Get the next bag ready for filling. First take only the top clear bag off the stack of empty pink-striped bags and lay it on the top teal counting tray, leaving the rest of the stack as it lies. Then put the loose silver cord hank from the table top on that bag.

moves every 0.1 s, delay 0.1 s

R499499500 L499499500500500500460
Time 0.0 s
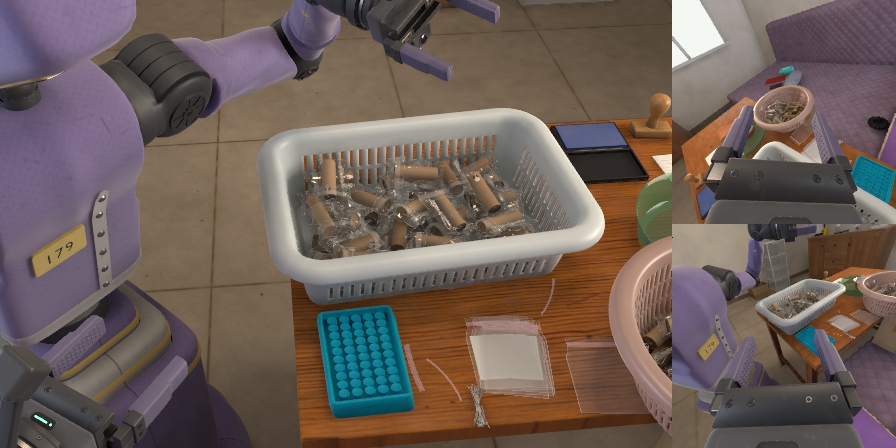C544 R461612330546507588588504454068e401645308 L531589401576507435439542433068e482627467

L500504498499500501500
L502512495497501503500
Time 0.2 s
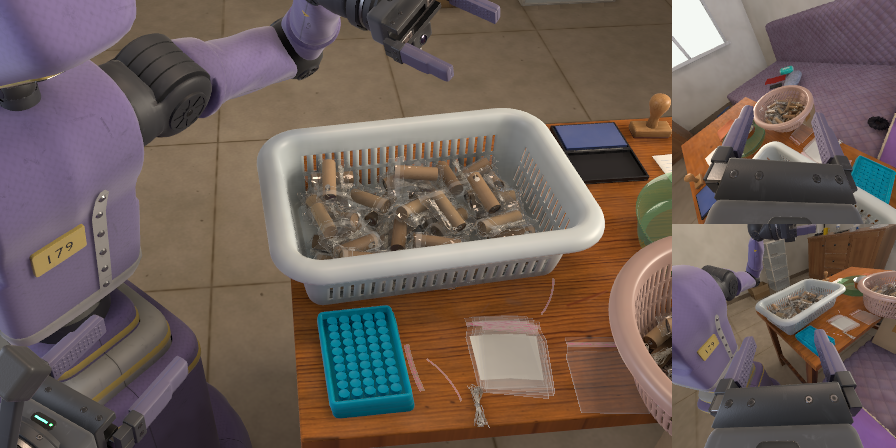C544 R461612330546507588588504454068e401645308 L531589401576507435439541433068e482627467

R498500501 L506524491493502506500
L509534487490502509500
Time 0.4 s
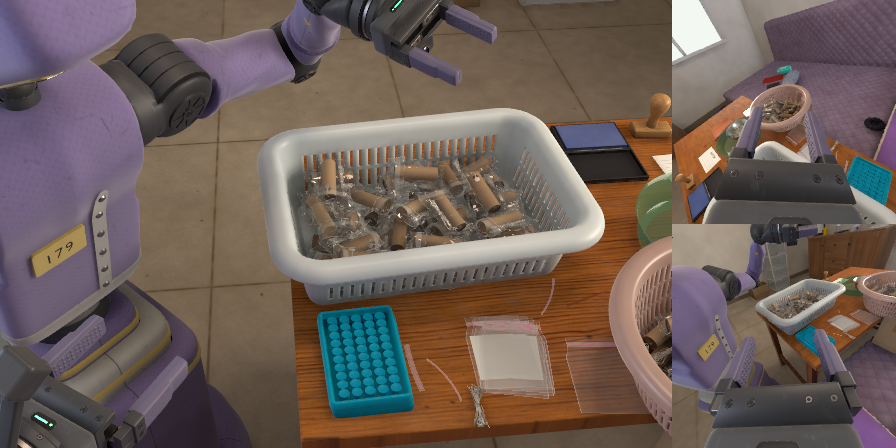C544 R461612330546507588588504454068e401645308 L532593399575507434437537432041e482629467

L510539484490502512500
L511540483490501514500
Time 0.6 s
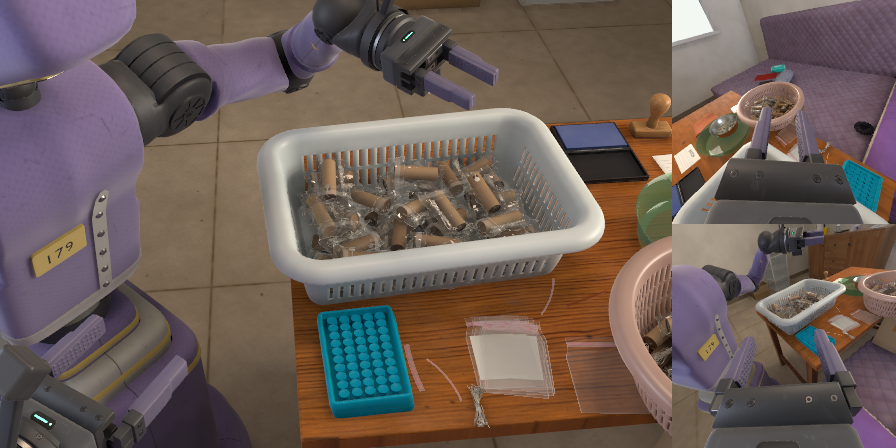C544 R461612331546507588588504454068e401645308 L535602396573508433433526430028e480632467

L510537484490500515500
L508534485491499516500
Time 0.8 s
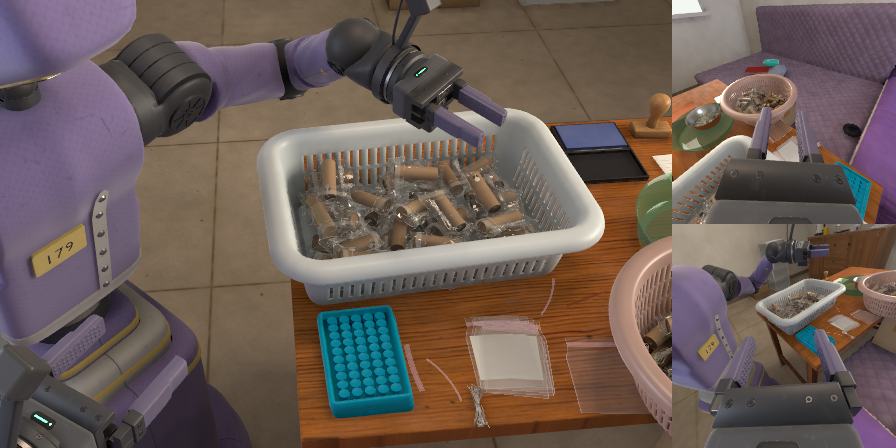C544 R461612331546507588588504454068e401645308 L538610392572510432431513429028e479635466

L507530487492497517500
L507526488493496517500e511496493
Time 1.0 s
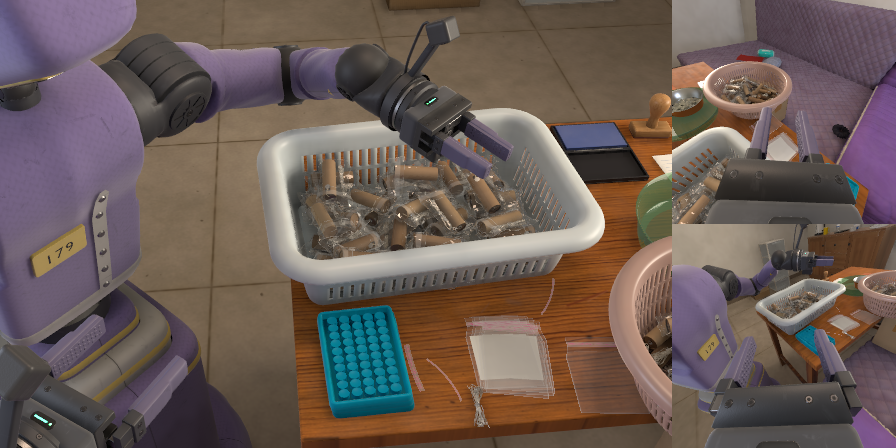C544 R461612331546507588588504454068e401645308 L540618389571515432431500428028e480636465

L506522489495495517500
L504518490497495517500
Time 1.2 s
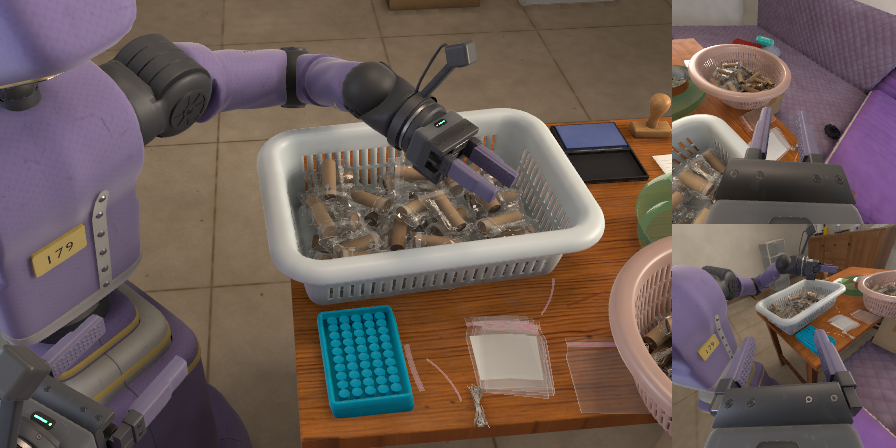C544 R461612331546507588588504454068e401645308 L541622387571519433433490426028e482636463

L503515491498494517500
L502513492499493517500
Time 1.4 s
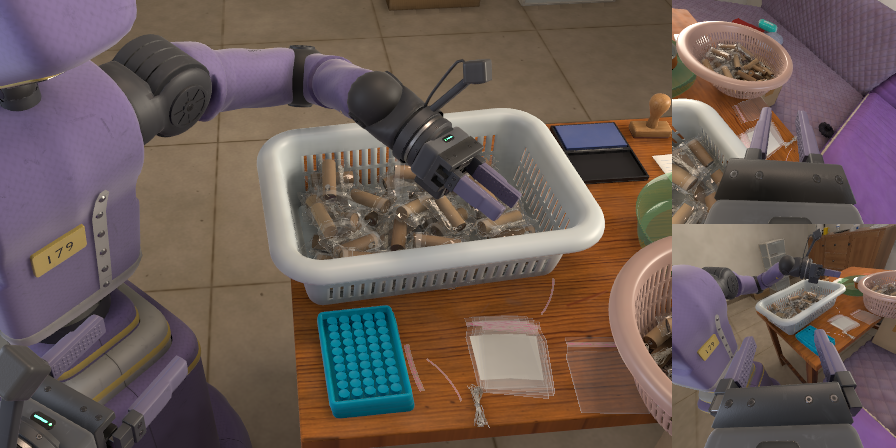C544 R461612331546507588588504454068e401645308 L543627384571526435438479424028e485635462

L501511494500492517500
L500509495501492517500
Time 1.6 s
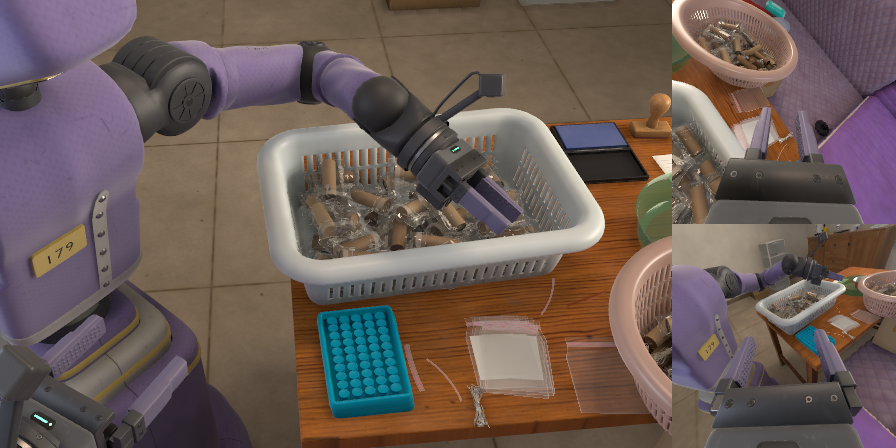C544 R461612331546507588588504454068e401645308 L544631381570537439448469421028e488632460

L500507495502492517500
L499506495503492516500
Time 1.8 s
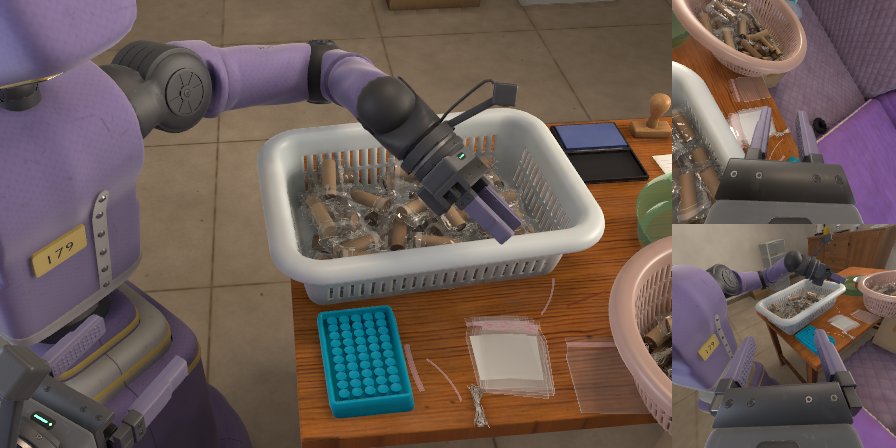C544 R461612331546507588588504454068e401645308 L544633380569547444458463417028e492630457

L498506495504492515500
L498506496505491515500
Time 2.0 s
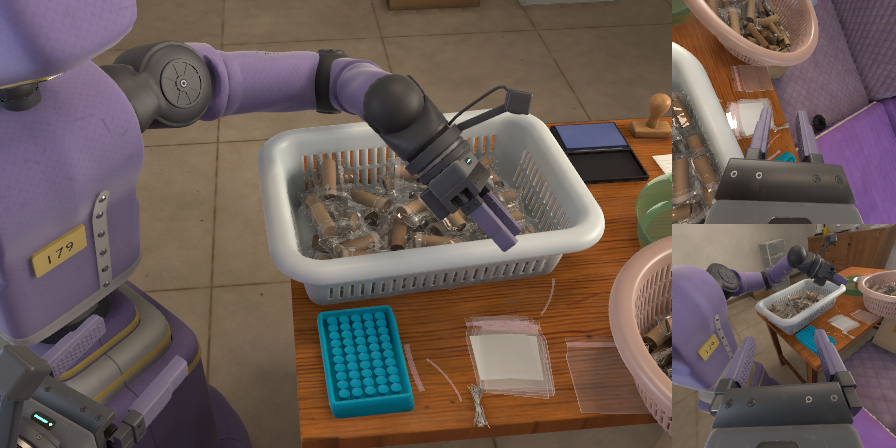C544 R461612331546507588588504454068e401645308 L544634379566556450468461414028e495631452

L499506496506491515500
L498507496506491514500
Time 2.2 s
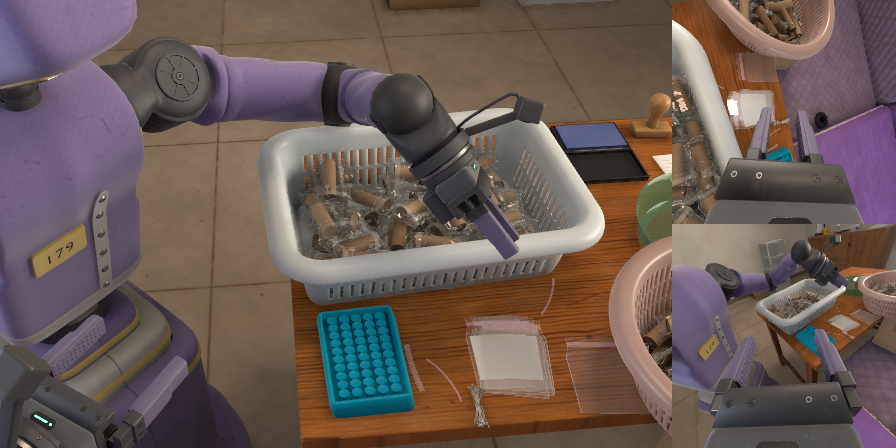C544 R461612331546507588588504454068e401645308 L544636378562566457479461410028e498632446

L498509496508490513500
L499510497509490512500
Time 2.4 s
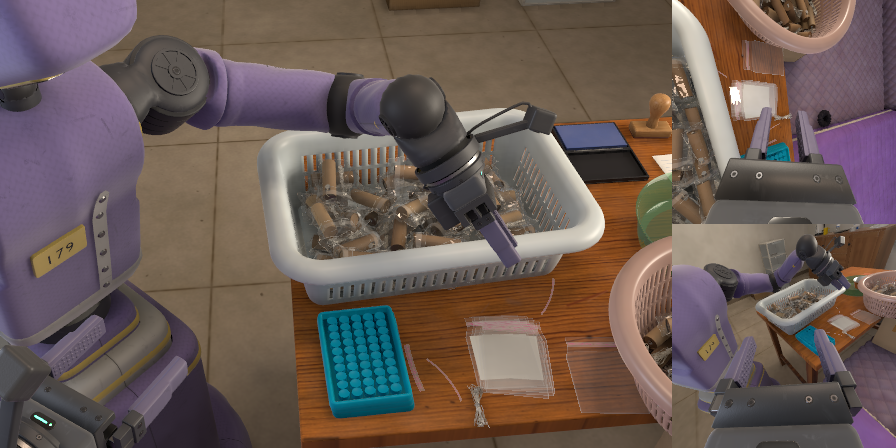C544 R461612330546507588588504454068e400645308 L544638377557574465489464407028e500632440

L500513497510490511500
L501517496511490510500e507492476
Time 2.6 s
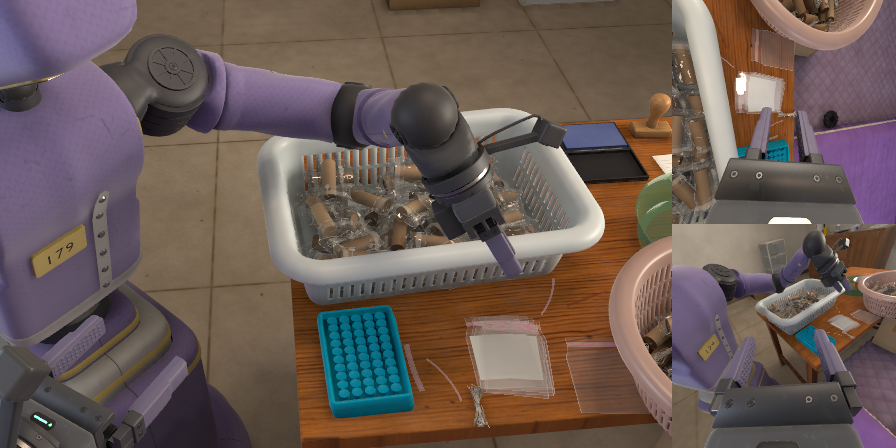C544 R461612330546507588588504454068e400645308 L544641376552582475500471404028e503632434

L502521496512490508500e506489479
L504524497512491506500e504493479
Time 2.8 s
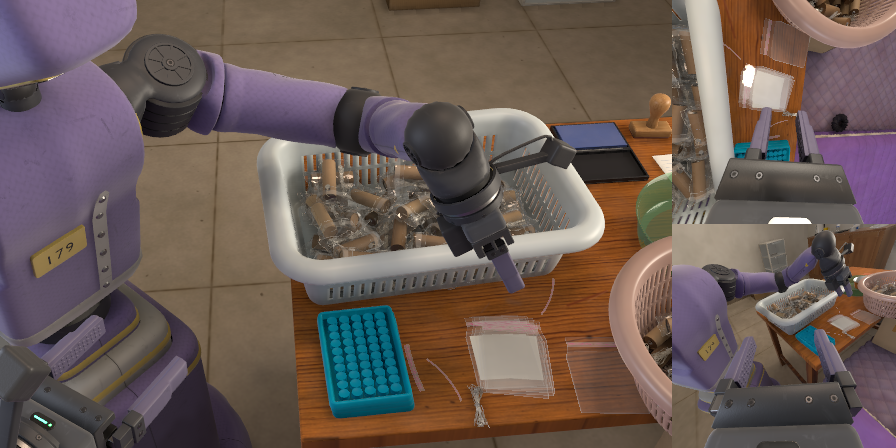C544 R461612330546507588588504454068e400645308 L545645375547587486509480403028e504630429

L504524497511493504500e503496480
L504522497509495502500e502497483
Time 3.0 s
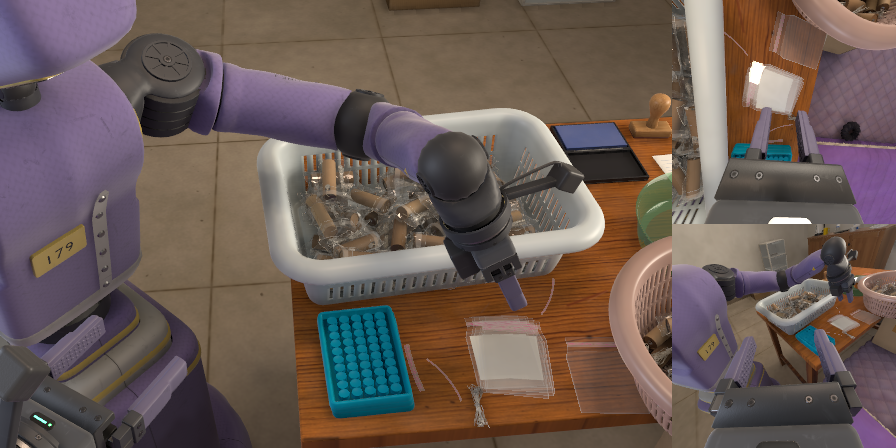C544 R461613330546507588588504454068e400645308 L546651374543590497516489402028e505629425

L503517498507497501500e501498486
L502513499505498500500e500499489
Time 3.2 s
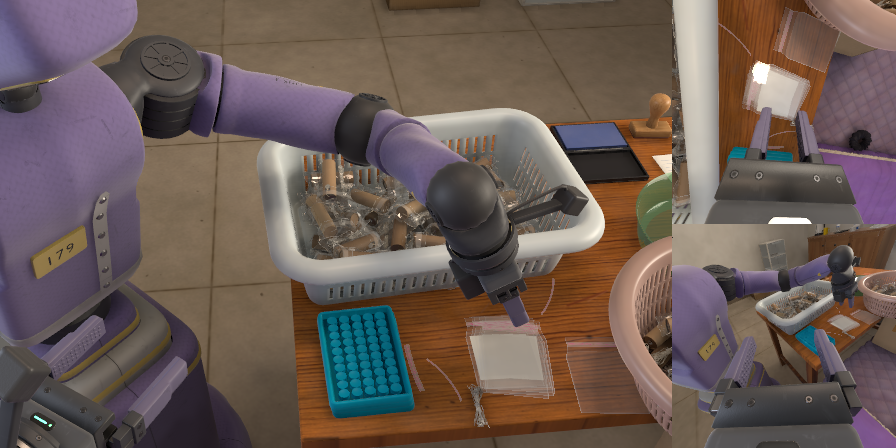C544 R461612330546507588588504454068e400646308 L547656374542591505520496402028e505628422

L501508500503499500500e500499492
hold
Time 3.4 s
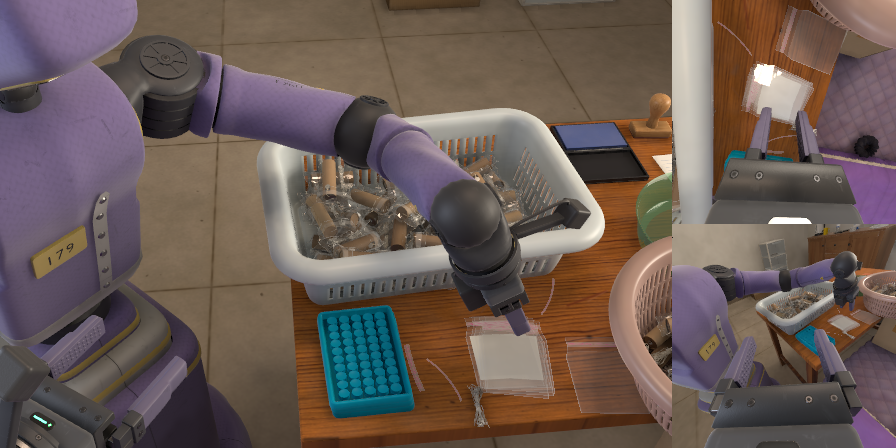C544 R461612330546507588588504454068e400646308 L548658373542590509521500402028e506628420

hold
hold
hold
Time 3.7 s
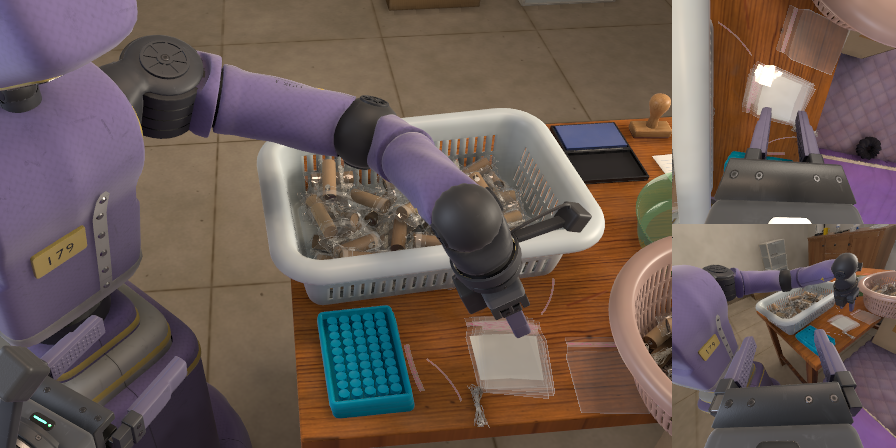C544 R461612330546507588588504454068e400646308 L548659373542590509521500402028e506627419

hold
L498499501
hold
L498499501
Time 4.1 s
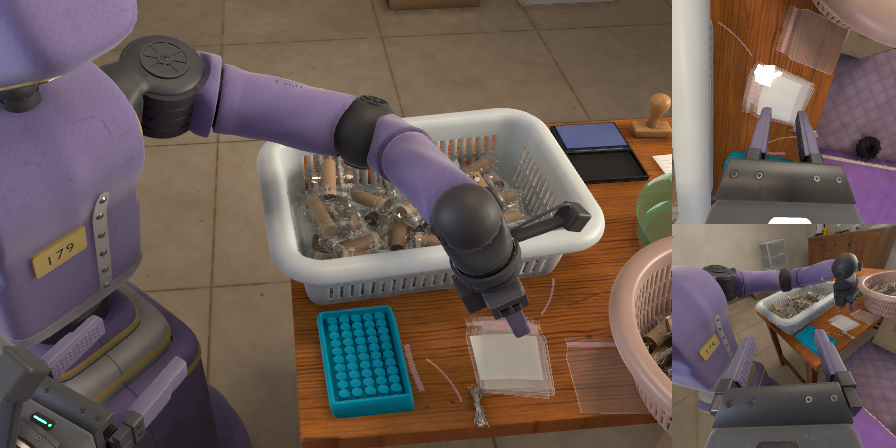C544 R461612330546507588588504454068e400646308 L548659373542590509521500402028e506627420

hold
hold
L502504502
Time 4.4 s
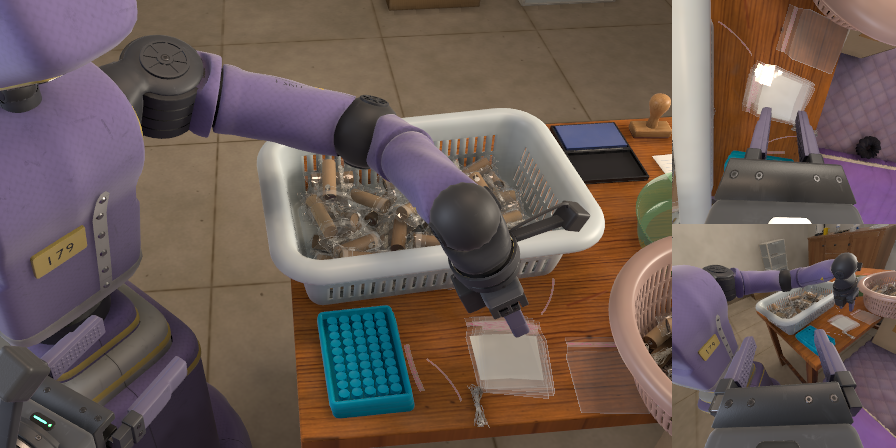C544 R461612330546507588588504454068e400646308 L548659373542590509521500402028e506627420

L505510504
L508517506
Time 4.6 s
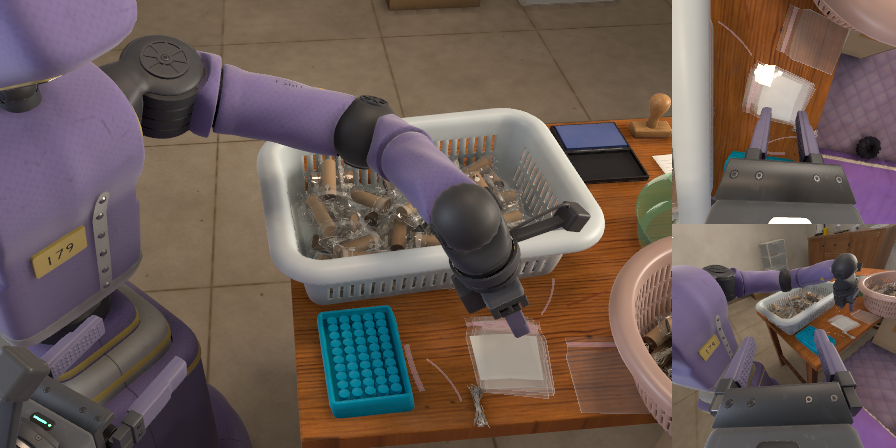C544 R461612330546507588588504454068e400646308 L548659374542590509521500402028e506628420

L510522507500501499500
L510522507
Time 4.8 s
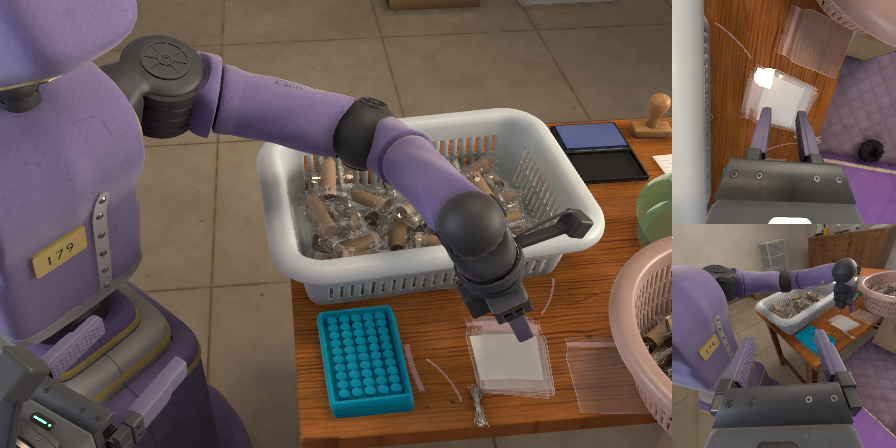C544 R461612330546507588588504454068e400646308 L550663375542591509521500402028e505629420

L508520506
L506516503
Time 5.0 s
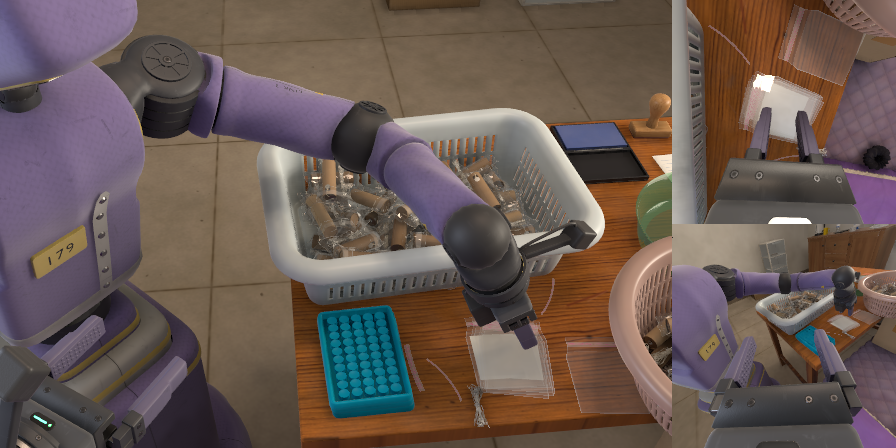C544 R461612330546507588588504454068e400646308 L553668376542590509520500402028e505630421

L504513502
L502508501
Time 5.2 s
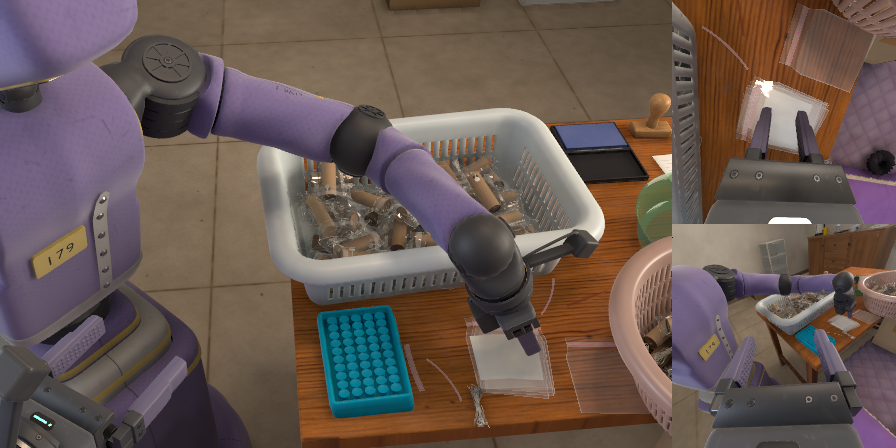C544 R461612330546507588588504454068e400646308 L555673377542590509520500402028e504632420

L500505501
hold
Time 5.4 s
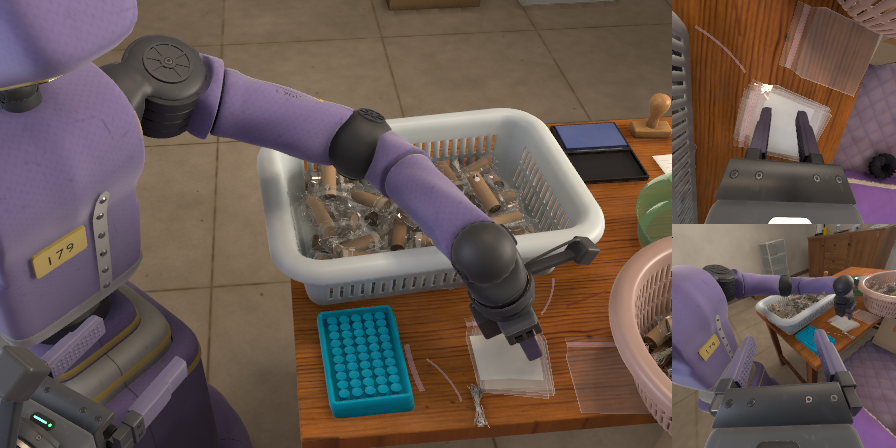C544 R461612330546507588588504454068e400646308 L555675377542590509520500402028e504632420

hold
hold
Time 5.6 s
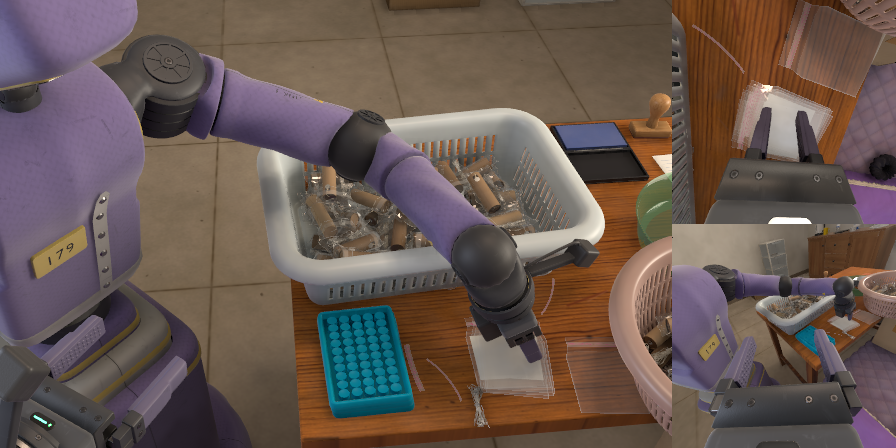C544 R461612330546507588588504454068e400646308 L556676377542590509520500402028e504633420

L498502501
L498505501499500501500
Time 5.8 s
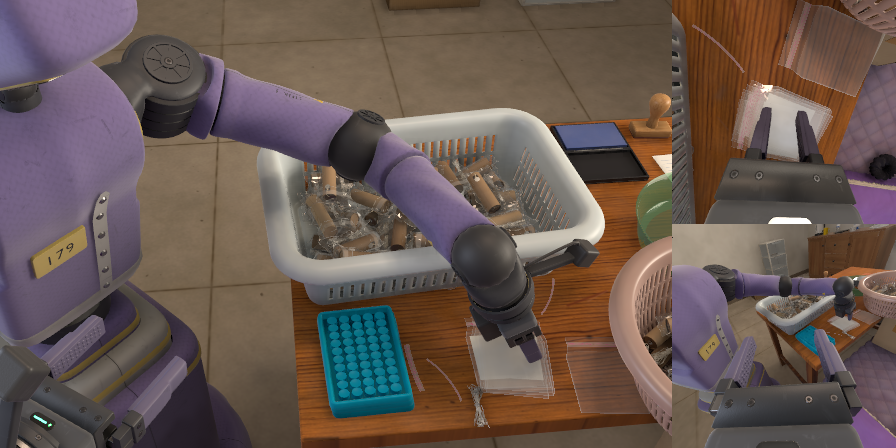C544 R461612330546507588588504454068e400646308 L555675377542590509520500402028e504633420

L499505501
L499503500
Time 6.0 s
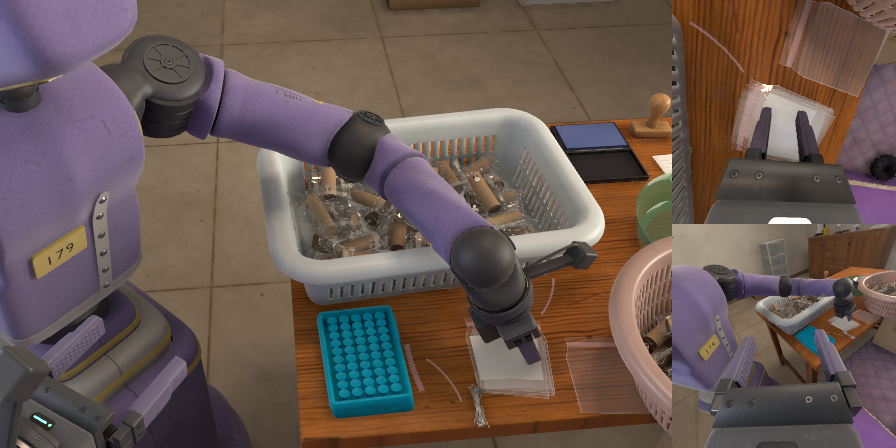C544 R461612330546507588588504454068e400646308 L555677377542590508520500402028e504633420

hold
hold
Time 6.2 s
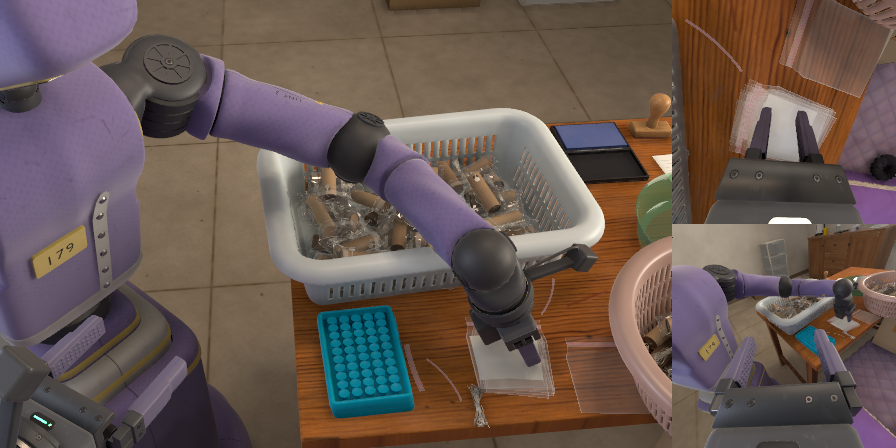C544 R461612330546507588588504454068e400646308 L555678377542591508520500402028e504633420

hold
L499500501500500500490
L499500501500500500490
L498500501500500500490
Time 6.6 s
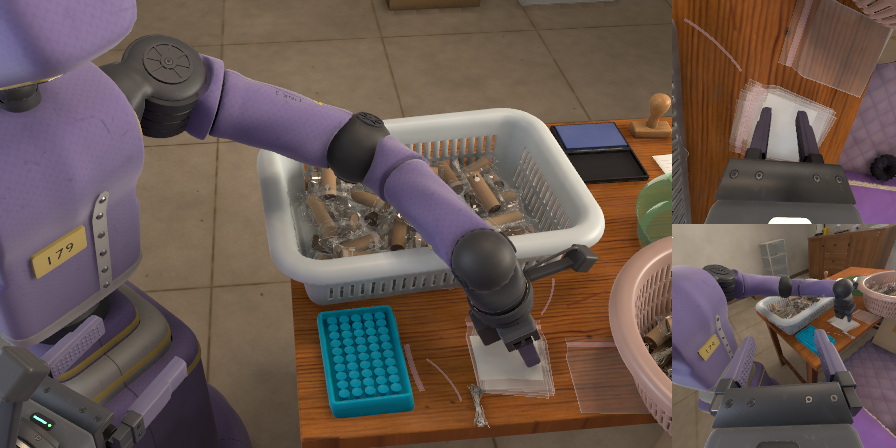C544 R461612330546507588588504454068e401646308 L555678377542591508520500402028e504633420

hold
L499500501500500500491
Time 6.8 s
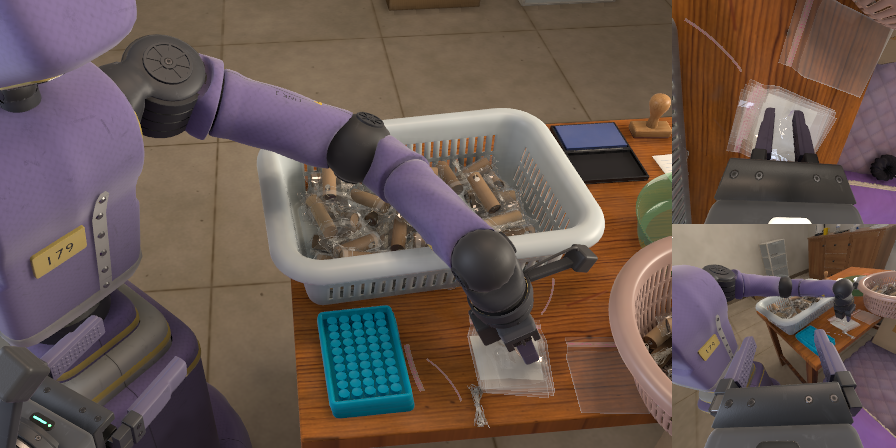C544 R461612330546507588588504454068e401646308 L555678377542591508520500402018e504634420

L499500501500500500491
L499500501500500500495
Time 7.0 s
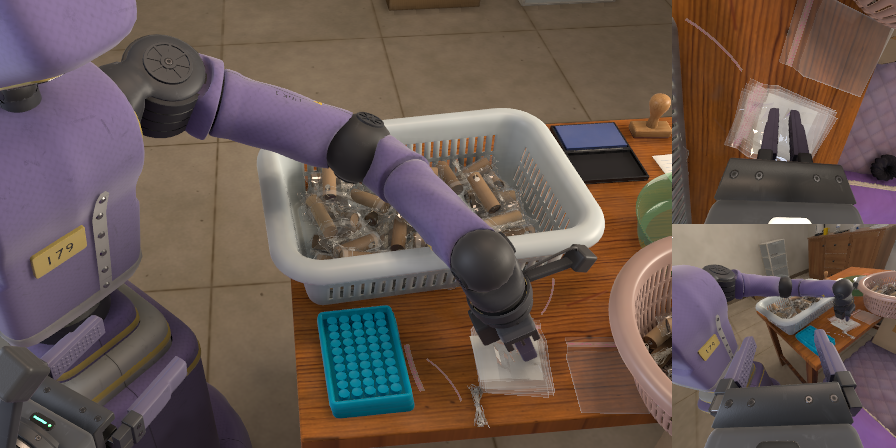C544 R461612330546507588588504454068e401646308 L555678377542591508520500402009e504634420

hold
hold
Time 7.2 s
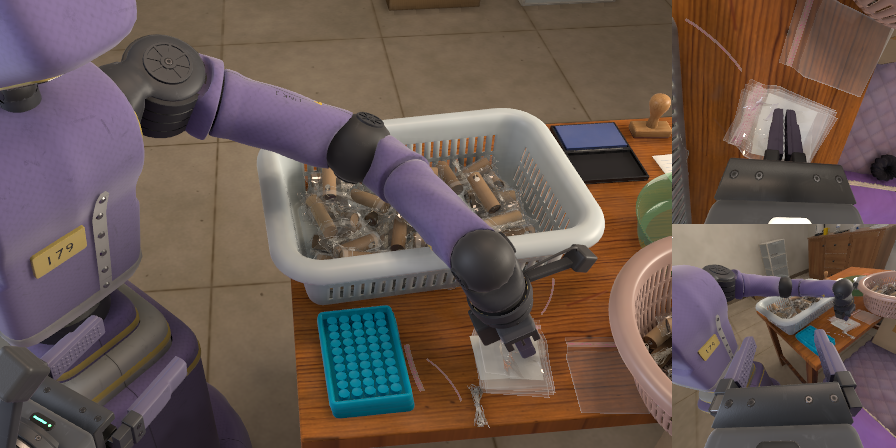C544 R461612330546507588588504454068e401646308 L555678377542590509520500402000e504634420

hold
hold
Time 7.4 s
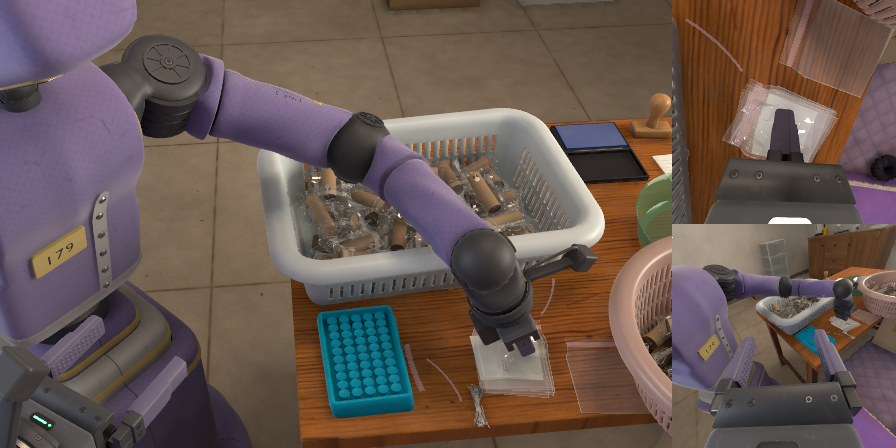C544 R461612330546507588588504454068e401646308 L555678377542590509520500402000e504634420

hold
hold
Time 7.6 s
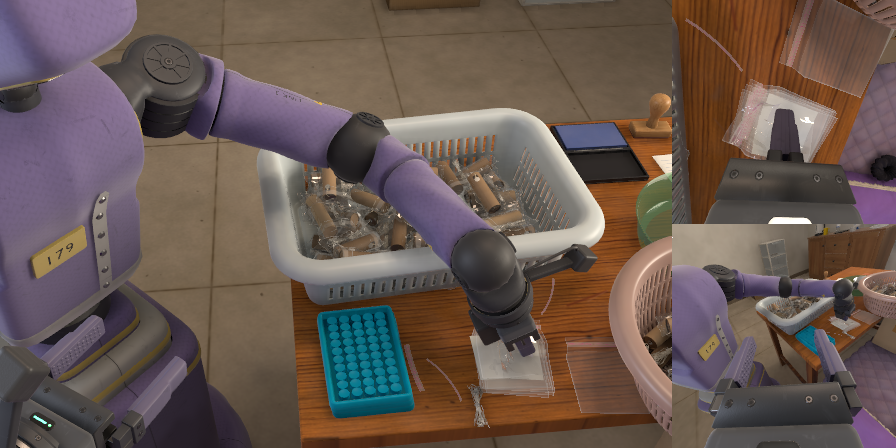C544 R461612330546507588588504454068e401646308 L555678377542590509520500402000e504634420

hold
hold
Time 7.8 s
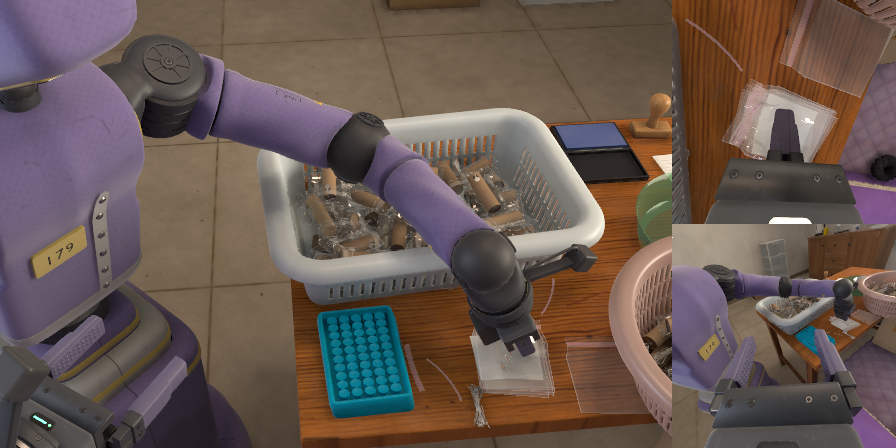C544 R461612330546507588588504454068e401646308 L555678377542590509520500402000e504634420

hold
hold
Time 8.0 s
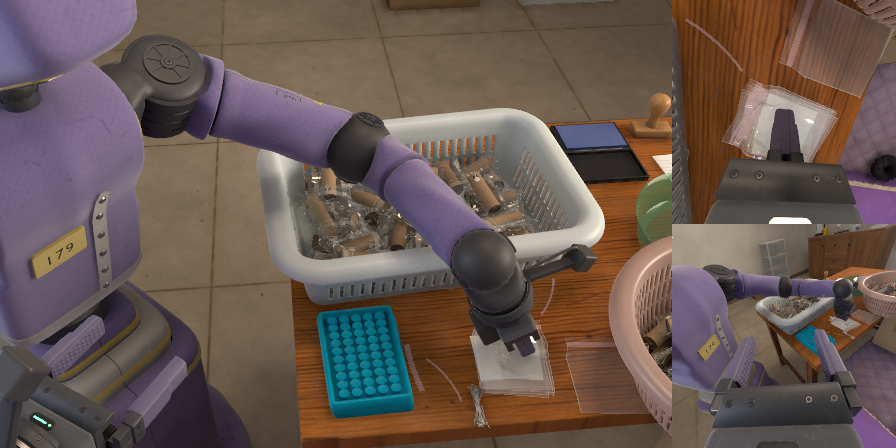C544 R461612330546507588588504454068e401646308 L555678377542590509520500402000e504634420

hold
hold
hold
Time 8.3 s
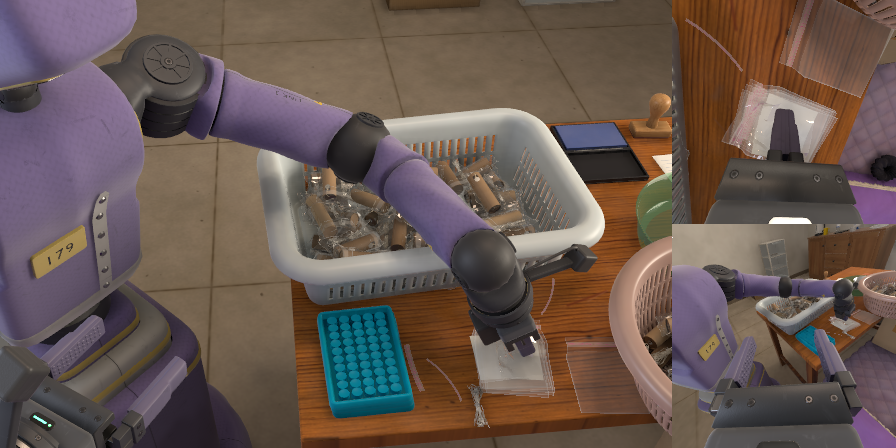C544 R461612330546507588588504454068e401646308 L555678377542590509520500402000e504634420

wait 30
L499496500
L499490500
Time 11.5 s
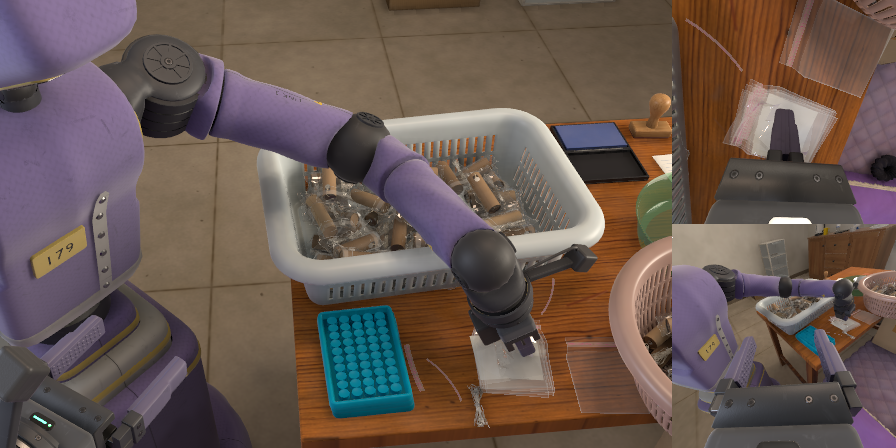C544 R461612330546507588588504454068e401646308 L555678377542590509520500402000e504634420

L495480500
L488470501
